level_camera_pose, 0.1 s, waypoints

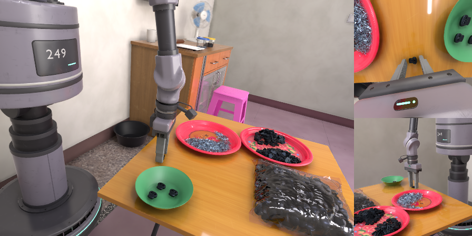R -1 410 576, 0 100 0, -21 0 -98, 41. Camera 426, 5 43 90, 99 -12 0
R500603394500600500479500402041

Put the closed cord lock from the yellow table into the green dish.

R500603394500600500465500406041
